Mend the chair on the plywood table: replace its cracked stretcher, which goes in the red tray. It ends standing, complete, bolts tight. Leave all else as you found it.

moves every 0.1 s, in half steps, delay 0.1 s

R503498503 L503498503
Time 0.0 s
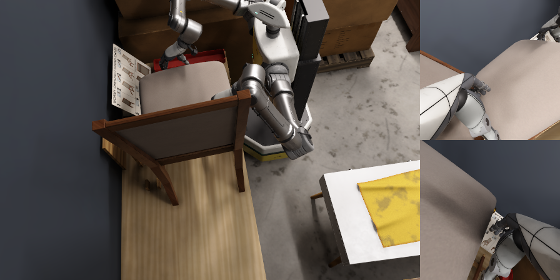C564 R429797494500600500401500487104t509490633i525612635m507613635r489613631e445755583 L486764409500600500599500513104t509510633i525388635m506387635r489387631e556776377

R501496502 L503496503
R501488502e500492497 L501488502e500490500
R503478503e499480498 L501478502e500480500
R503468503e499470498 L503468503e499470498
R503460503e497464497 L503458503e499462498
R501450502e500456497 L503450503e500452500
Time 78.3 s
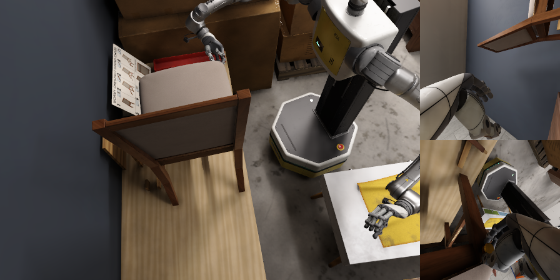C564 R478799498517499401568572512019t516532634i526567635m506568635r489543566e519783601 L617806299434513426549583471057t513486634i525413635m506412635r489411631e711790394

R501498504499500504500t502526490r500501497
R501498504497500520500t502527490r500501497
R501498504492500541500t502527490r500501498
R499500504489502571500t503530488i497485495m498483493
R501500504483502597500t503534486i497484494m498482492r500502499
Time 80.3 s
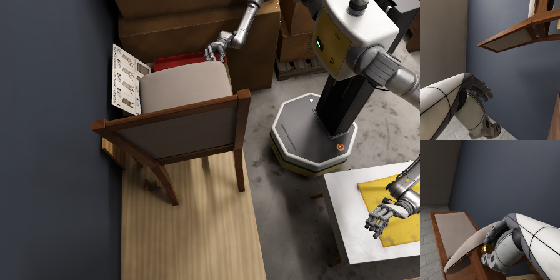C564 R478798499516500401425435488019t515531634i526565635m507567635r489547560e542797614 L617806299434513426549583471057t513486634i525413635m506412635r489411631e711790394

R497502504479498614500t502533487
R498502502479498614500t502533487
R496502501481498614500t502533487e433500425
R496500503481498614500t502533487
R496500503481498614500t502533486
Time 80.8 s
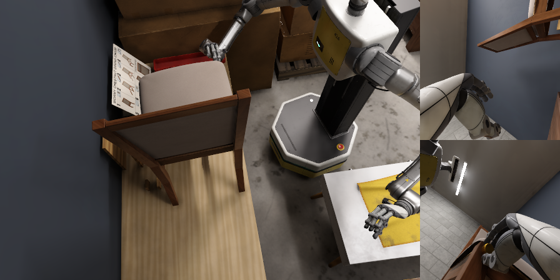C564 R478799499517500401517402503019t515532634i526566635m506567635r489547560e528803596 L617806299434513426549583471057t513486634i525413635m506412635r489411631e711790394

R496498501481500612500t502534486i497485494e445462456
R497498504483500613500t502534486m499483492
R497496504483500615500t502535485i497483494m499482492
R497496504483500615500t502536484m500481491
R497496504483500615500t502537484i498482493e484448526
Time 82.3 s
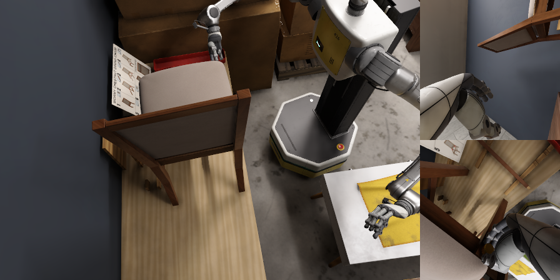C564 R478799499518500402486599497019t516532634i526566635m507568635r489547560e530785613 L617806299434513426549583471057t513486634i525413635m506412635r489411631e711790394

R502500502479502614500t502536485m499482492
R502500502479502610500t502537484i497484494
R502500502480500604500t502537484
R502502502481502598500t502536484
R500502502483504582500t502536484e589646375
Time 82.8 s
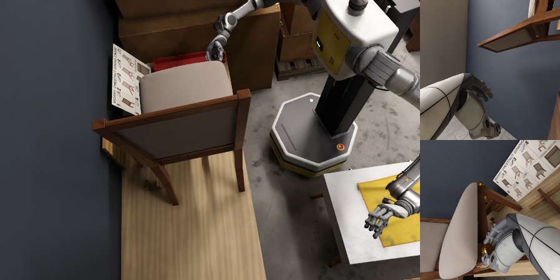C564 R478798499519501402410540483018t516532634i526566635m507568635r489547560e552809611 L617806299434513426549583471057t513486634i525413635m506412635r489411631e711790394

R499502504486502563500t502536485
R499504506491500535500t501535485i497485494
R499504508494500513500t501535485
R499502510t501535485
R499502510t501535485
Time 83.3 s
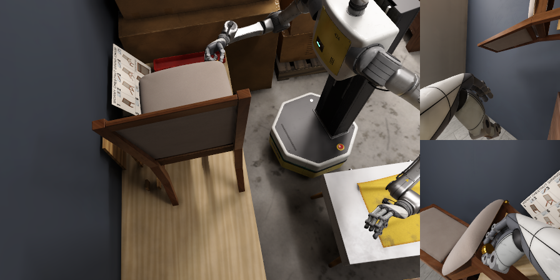C564 R478798500517501402402492483018t516532634i527566635m507568635r489547560e565831590 L617806299434513426549583471057t513486634i525413635m506412635r489411631e711790394

R499502508t501535486
Rt501535486
Rt501535486
Rt501534486m499482492
Rt500526490i497489496m500487494 L497498508
Rt500509498i499496499m500495499 L473506537504504503500
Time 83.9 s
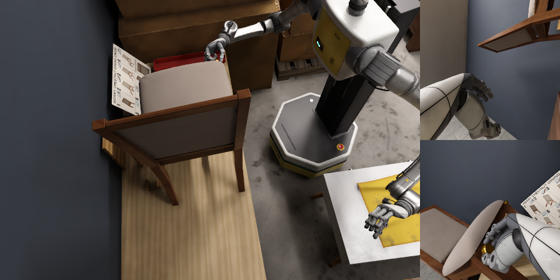C564 R478798500517500402402492483018t516532634i527566635m506568635r489547560e566832590 L617806299434513426549583471057t513486634i525413635m506412635r489411631e711790394

R499502506t500499500i501500500m501500500 L449514568507510507500
R499502510i500501500m499500500 L436518586509512509500
R498502518m500501500 L434520588507512507500e493532525
R496500532t500500499i499501500 L434520588507512507500
R492498541501500492500t500498499i500502499m500503499 L434520586509514507500
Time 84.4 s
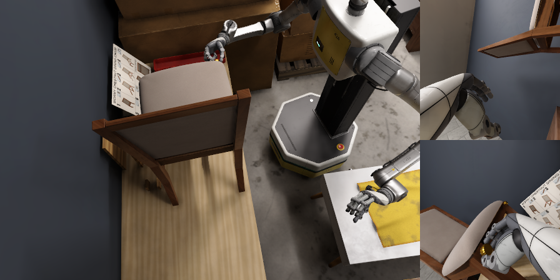C564 R477799503517500402402493483023t515529634i527569636m507570636r489547560e566832590 L603811317428514432542587473057t513486634i525413635m506412635r489411631e710798400

R496498532508500457500t499495499i500507499m500506499r500499503 L436520584509514507500
R498498514513500417500t499492501i500510500m500509500r500499505 L437520582509514507500
R501500504518500393500t498491501i499511501m500510500r500499506 L436520584509514507500e480534515
R502500502521500388500t498491501i499511501m500510500r500499506 L434520584509514509500e476534513
R502498502521500386500t498490500i499511500m500510500r500499505 L434522584509512509500e474536515
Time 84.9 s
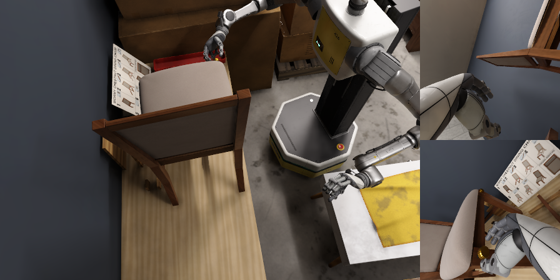C564 R476799508518499402415551484043t514520634i526580635m507580635r489545566e556810613 L585816339420513441533591476057t513486634i525413635m506412635r489411631e705808406

R500498502521500386500m500508500r500498504 L434522584509514507500e470538514
R500498502523498388500 L434522584509514507500e468538514
R500496500521498386500 L434522586509514507500
R502496500521498386500 L434522586509514507500
R502496498521496386500 L434524584509514507500
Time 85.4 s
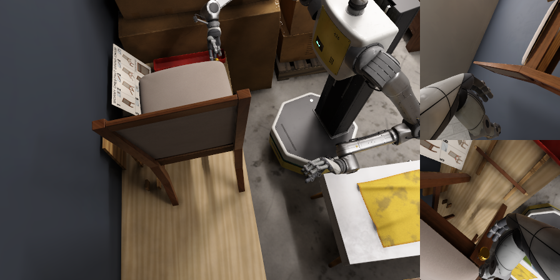C564 R476799508516499401501600499061t512512634i525589635m507590635r489543571e534782617 L567822362414511451524595481057t513486634i525413635m506412635r489411631e697819412

R503496496519496388500 L434524584509514507500
R503496496519496388500 L434522584509514507500
R504498497519498388500 L434522584509514507500
R504498497519498388500 L434524584509514507500e447534507
R505498495517498387500 L436524584509514507500e445532505
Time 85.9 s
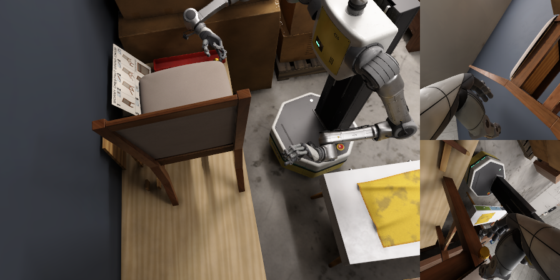C564 R476799509516500401586550514061t512512634i525589635m507590635r489543571e518781602 L549827384408508461515598486057t513486634i525413635m506412635r489411631e684830417

R503498494517498385500 L436524584509514507500
R503498494517498385500 L434524584509514507500
R504498497517500385500 L434522584509514507500
R504498497515500387500 L434522584509514507500
R504498497515500387500 L434522584509512507500
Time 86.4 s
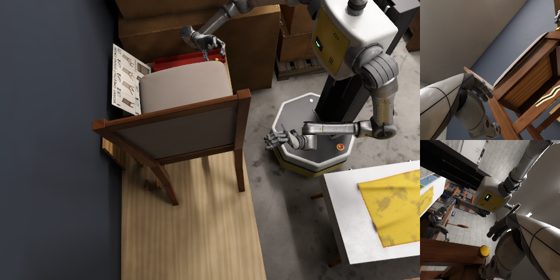C564 R476799508517502401586450514061t512512634i525589635m507590635r489543571e516791591 L531833407404504472506600493057t513486634i525413635m506412635r489411631e669838421

R503500496515502387500 L435522580507512507500
R504500499517502385500e550516551 L436520574507512507500e424520508
R504498499517502385500 L434516556507510505500
R504498499517502385500 L433510533506508503500
R504500499517502385500 L434504511
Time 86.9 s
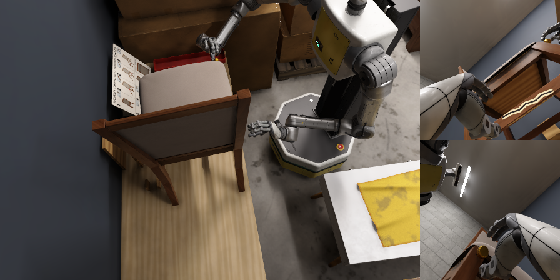C564 R476799508518501402502400500061t512512634i525589635m507590635r489543571e527796602 L513838425402499481499600499057t513486634i525413635m506412635r489411631e649844426

R502500498517502385500e551458573 L438500496
R502498498519504386500 L459498490
R504504499521504390500
R508532503523504418500
R507568509525506451500 L504498501
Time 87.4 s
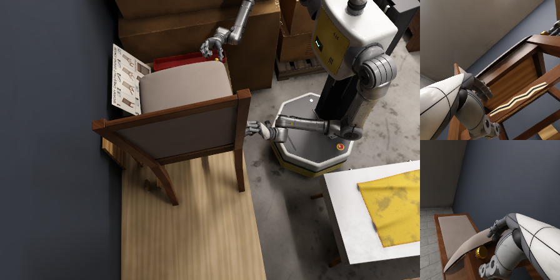C564 R476800508518500402417446485061t512512634i525589635m507590635r489543571e539784620 L502838425402499482499600500057t513486634i525413635m506412635r489411631e636845425

R503588506526508471500
R502590500527506475500
R504586488527506477500e503516494
R507586479527506477500
R508588473527506477500
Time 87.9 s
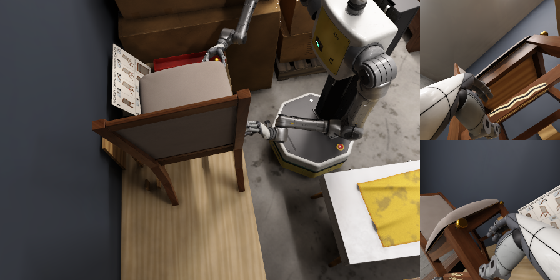C564 R476823508515518403405474481061t512512634i525589635m507590635r489543571e542784622 L502839425402500482500600500057t513486634i525413635m506412635r489411631e636845425

R506588471527506475500
R506584471527506475500
R507580477525504477500
R504556497518506484500
R500522498
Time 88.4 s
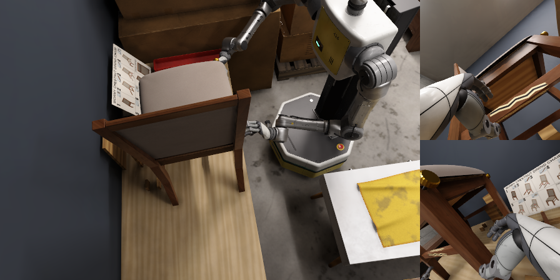C564 R477846502517535408402499481061t512512634i525589635m507590635r489543571e557811612 L502838425402500482500600500057t513486634i525413635m506412635r489411631e637845425

hold
hold
hold
hold
R504496497 L503500496
R505496495 L503500494
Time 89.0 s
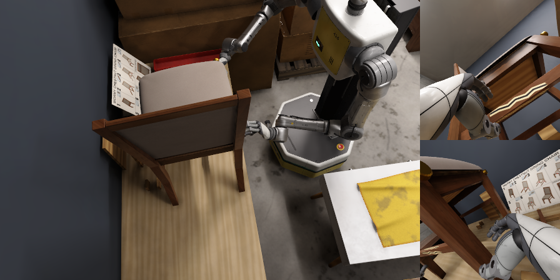C564 R477847502516537408401500483061t512512634i525589635m507590635r489543571e560815609 L502839425402500482500600500057t513486634i525413635m506412635r489411631e636845425

R504496497
hold
hold
R503500494t500502500 L500498500
R505508474t501505500i500496500m500496500 L484500498t501496500i500504500m500504500r500504500
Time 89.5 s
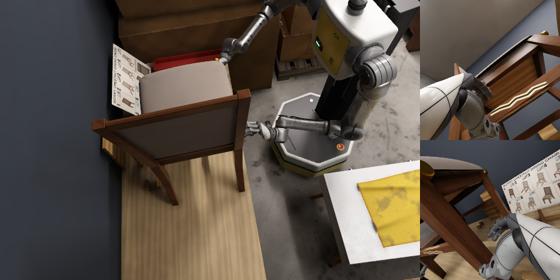C564 R478847501516537409401500483061t512512634i525589635m507590635r489543571e560816609 L502839425402500482500600500057t513486634i525413635m506412635r489411631e637845425

R510516455t501506500i500495500m500495500 L464500495t501495500i500505500m500505500r500505500
R511520449i500495500m500495500 L458500494i500505500m500505500r500505500
R510518457t501504500i500495500m500495500 L464500495t501496500i500505500m500505500r500505500
R508512469t501504500i500495500m500495500 L476500497500500498500t501496500i500505500m500505500r500505500
R507508479i500495500m500495500 L486498498i500505500m500505500r500505500
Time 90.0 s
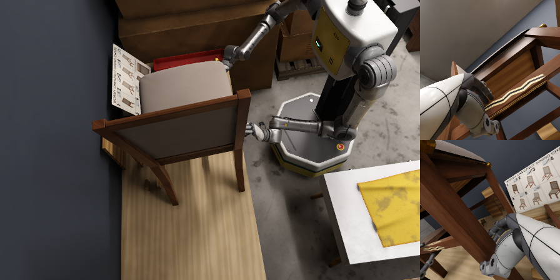C564 R479852491516537408402500483048t513519634i525583635m507583635r489543571e563824600 L494839424402499482499600500044t514480634i524420635m506419635r489418631e628845425

R504502488502500502500t501504500i500495500m500495500 L494498499t501496500i500505500m500505500r500505500
Rt501504500i500495500m500495500 Lt501496500i500505500m500505500r500505500
Ri500501500m500499500 Lt501496500i500505500m500505500r500505500
Rt501517496i499493498m500492497r500500499 Lt501496500i501500500m500505500r500505500
Rt503534489i498483496m500484494r500500497 Lt501496500i500499500m500499500r500505500
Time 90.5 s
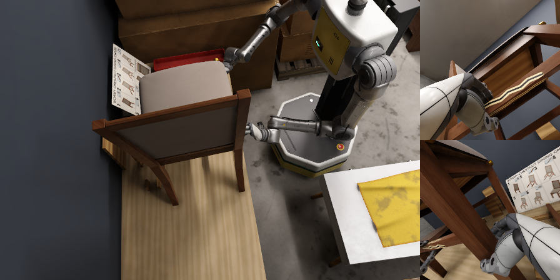C564 R480852489516538409402500483040t514522634i525579635m507579636r489543571e563827597 L492839424402500482500600500032t515474634i525426636m506426635r489426631e626845425

Rt505546480i498475493m499476490 Lt501496500m500499500r500501500
Rt505545481r500500497 Lt501496500
Rt505546480i497475492m499475490r500500497 Lt501496500r500500499
Rt505546480r500500497 Lt501496500
Rt505546480r500500497
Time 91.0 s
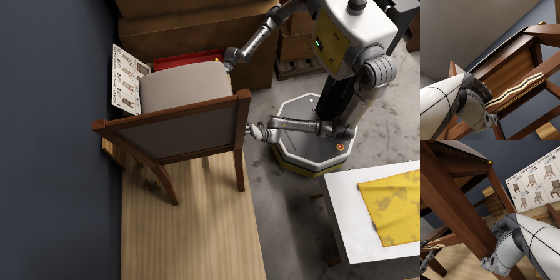C564 R480852489516538409402500483036t514525634i525577635m507577635r489543566e564827597 L492839424402500482500600500027t515468634i525425636m506425636r489426631e627845425

R502498500500500500500t505546480r500501497 Lt500501500i500501500m500501500
Rt505546479r500501497 Lt501484495i499511498m500507498r500503499
Rt505546480 Lt504467486i498521494m500512496r500505499
Rt505546480r500501498 Lt506456477i498526490m500515494r500507498
Rt505546480 Lt505457477
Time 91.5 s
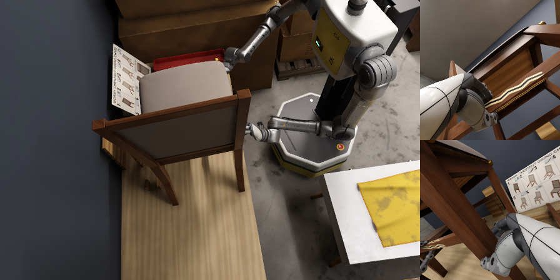C564 R480852489516538409402500483036t514525634i525577635m507577635r489544562e563826597 L492839424402500482500600500022t516465633i524427635m507427635r489427631e626845425

R502498502t505546480r500501499 Lt505457477i497526489m499515494r500507498
Rt505546480r499502499 Lt505458477i497526490
Rt505546480 Lt505458477
Rt505546480 Lt505458477
Rt505546480 Lt505458477
R499498504t505546480 Lt505458477
R499498508500498500500t505546480 Lt505458477
R498498512t505546480 Lt505458477
R498498516500498500500t505546480 Lt505458477
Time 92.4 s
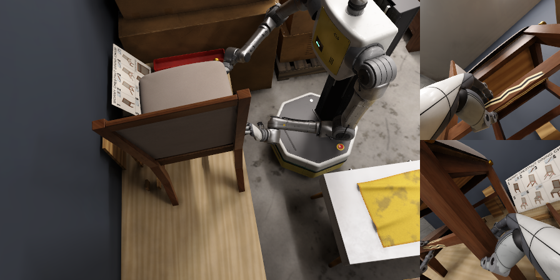C564 R480852490517537409402500482036t514525634i525577635m507577635r488547560e563826598 L492839424402500482500600500021t516465633i526428635m506427635r489427631e626845425

R498498518t505546480 Lt505458478
R498498518502498500500t505546480 Lt505458478
R498498518t505546480 Lt505458477
R497498520500498500500t505546480 Lt505458477
R497498520500496500500t505546480 Lt505458477
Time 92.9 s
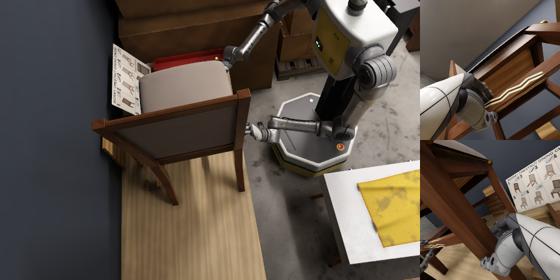C564 R479852492518538409402500480036t514525634i525577635m508577635r488547560e560822601 L492839424402500482500600500021t516465633i526428635m506427635r489427631e627845425

R497498520t505546480 Lt505458478
R498498518t505546480 Lt505458478
R498498518502498500500t504546480 Lt505458478
R498498516t504546480 Lt505457477i496526490
Rt504546480 Lt505457477
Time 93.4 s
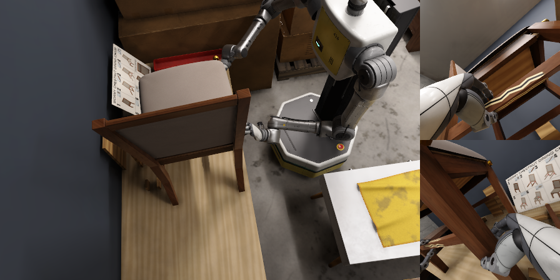C564 R479853495520537410402500478036t514525634i525577635m508578635r488547560e555816606 L492839424402500482500600500021t516465633i526428635m507427635r489427631e627845425

R501498510500500500500t504546480 Lt505457477
Rt504546480 Lt505458478
Rt504545480 Lt505458478
Rt504546480i498475493 Lt505458478
Rt504546480 L504498499t505458478
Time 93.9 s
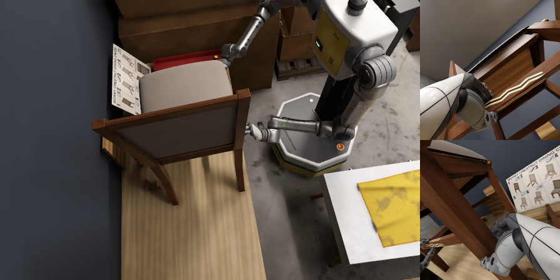C564 R479852495521537410403500477036t514525634i525577635m508578635r488547560e554814607 L492839424402500483500600499021t516465633i525428635m506427635r489427631e627845425

Rt504545480 L506498499502504500500t505458478
Rt504545480 L508496501t505458478
Rt504545480i497475492 L508496501502504500500t505458478
Rt504546480 L508498501500506500500t505458478
Rt504545480 L508498501500506500500t505458478
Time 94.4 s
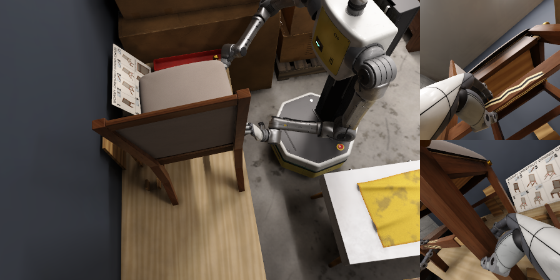C564 R479853496521537410403500478036t514525634i526577636m508578635r488547560e554815607 L493839425401501485501600500022t516465633i525428635m506427635r489427631e628845424

Rt504545480 Lt505458478
Rt504545480 Lt505458478
Rt504545480 L504498499t505458478
Rt504545480 Lt505458478
Rt504545480 Lt505458478
Rt504545480 L504498499t505458478
Rt504545480 L504498501502502500500t505458478
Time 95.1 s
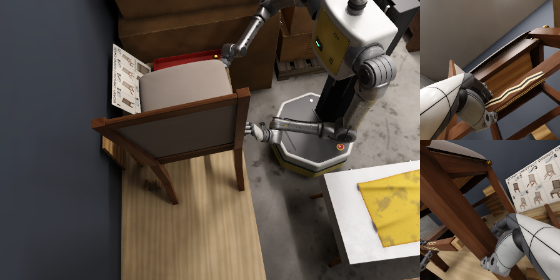C564 R478853496521537410403500478036t514525634i526577636m508578635r488547560e554814607 L494839425401501488501600500021t516465633i525428635m506427635r489427631e629845422

Rt504545480 L506498503t504458478
Rt504545480 L505498505500502502500t504458478
Rt504546480 L503498506500502502500t504458478
Rt504545480 L503498508t504458478
Rt504546480 L503498510t504458478
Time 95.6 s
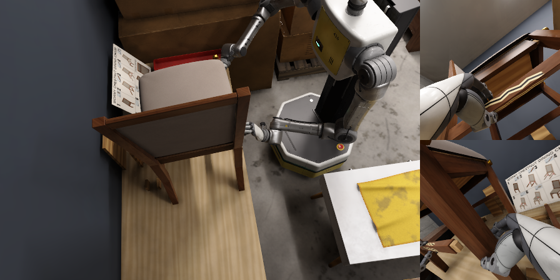C564 R478853496521537410403500478036t514525634i526577635m508577635r488547560e554814607 L494839426401500489500600499022t516465633i524428635m506427635r489427631e629845421

Rt504546480 L502498512t504458478
Rt504546480 Lt504458478
Rt504546480 Lt504458478
Rt504546480 L503496508t504458478
Rt504546480 Lt504458478
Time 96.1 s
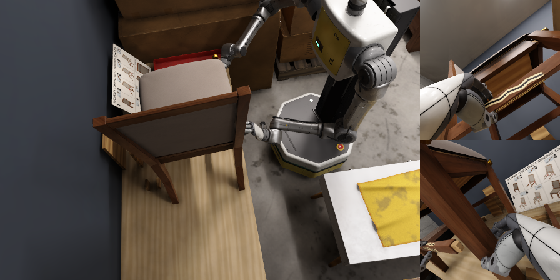C564 R478853496521538410403500478036t514525634i526577635m508578635r488547560e554814607 L494839427401500489500600499022t516465633i524428635m506427635r489427631e629845422

Rt504545480 Lt504458478
Rt504545480 Lt504458478
Rt504545480 L502498500t504458478
Rt505546480 L501498504t504458478
Rt505546480 L501498506t504458478
Rt505545480 L503498508t504458478
